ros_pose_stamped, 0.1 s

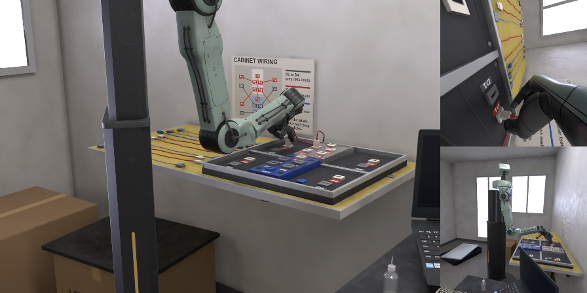R 453 434 66, 54 47 -70, -63 77 3, 15, tips 20 32 149, 21 80 150, 8 52 90, -13 48 79. Base. Camera -87 -1481 531, 15 96 -24, 99 -16 -2
pose: {position: {x: 0.4533, y: 0.4344, z: 0.0655}, orientation: {x: -0.305, y: 0.871, z: 0.143, w: 0.359}}
gripper: {position: 0.0152}
thumb: {thumb_x: 0.0197, thumb_y: 0.0319, thumb_z: 0.1488}
index: {index_x: 0.0207, index_y: 0.0802, index_z: 0.1501}
middle: {middle_x: 0.0082, middle_y: 0.0522, middle_z: 0.0895}
ring: {ring_x: -0.0135, ring_y: 0.0483, ring_z: 0.0795}
base: {forward: 0.0000, left: 0.0000, turn_left: 0.000}

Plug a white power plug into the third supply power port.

pose: {position: {x: 0.4429, y: 0.4266, z: 0.0863}, orientation: {x: -0.284, y: 0.877, z: 0.129, w: 0.365}}
gripper: {position: 0.0154}
thumb: {thumb_x: 0.0198, thumb_y: 0.0317, thumb_z: 0.1488}
index: {index_x: 0.0206, index_y: 0.0804, index_z: 0.1500}
middle: {middle_x: 0.0081, middle_y: 0.0525, middle_z: 0.0891}
ring: {ring_x: -0.0135, ring_y: 0.0482, ring_z: 0.0795}
base: {forward: -0.0001, left: 0.0000, turn_left: 0.000}
